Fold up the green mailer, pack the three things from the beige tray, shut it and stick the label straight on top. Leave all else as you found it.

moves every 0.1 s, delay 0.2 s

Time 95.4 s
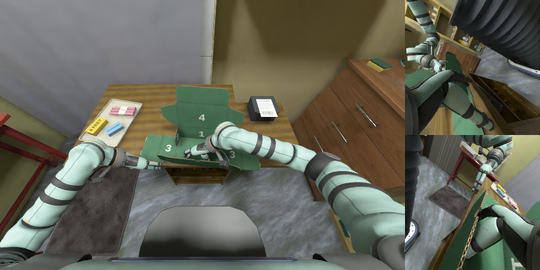C558 R492639303497599488402499518081t512490603i518589604m503589605e585600281 L441638299506596527401502513081t513511603i518410604m503411605e385608228 E500548

R502499492500497500500 L503498488500497500500
R502499490500496500500t501500500 L503499484500497500500
R502499489500496500500 L503498483500496500500
R502499489500496500500 L504498483500496500500e505502482
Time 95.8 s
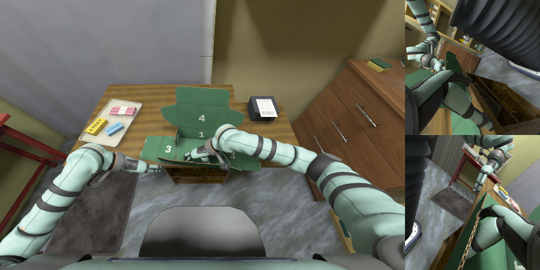C558 R493639300497599488401499514081t512490603i517590604m503590605e586600280 L442638294505596527400502510081t513511603i518410604m503411605e385608225 E500548

R503499489500496500500 L504499483500496500500e506502482
R503499490500496500500i501499500 L504499483500496500500e505501482
R502499492500497500500 L503499486500497500500e504500486
R501498497501498499500 L502499491e503500491
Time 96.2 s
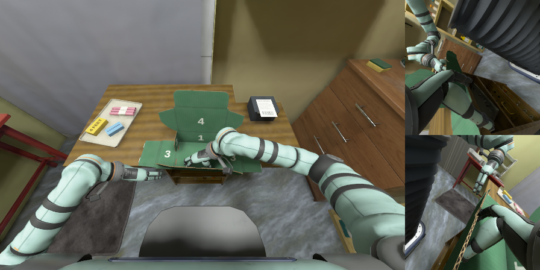C558 R493639296498599488400499509081t512490603i517590604m503589605e587600279 L443638287503596528400502503081t513511603i518410604m503411605e386608216 E500548

R498495514508499499500 L501499495500499500500
R495491532515500499500
R494493542517501499500
R493498542517502499500i500501500
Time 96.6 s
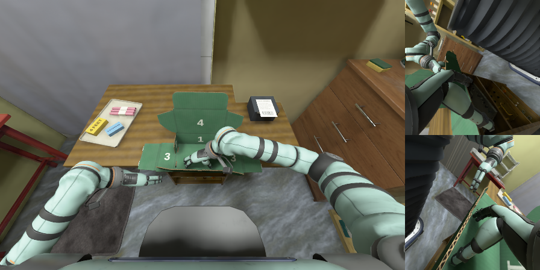C558 R493638300499600496400499506081t513490603i518589604m503589606e587599280 L444638284502596528400502500081t513511603i518410604m503411605e387608211 E500548

R495504525511501500500e491506499
R499508507
R501510500
R501509499
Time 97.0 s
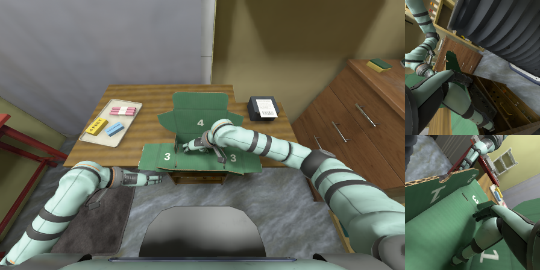C558 R491639314500599515400499507081t513490603i518590604m503589606e582599283 L444638284502596528400502501081t513511603i518410604m503411605e388608211 E500548

R501508499
Rm501501500
Ri500499500
Rm501501501
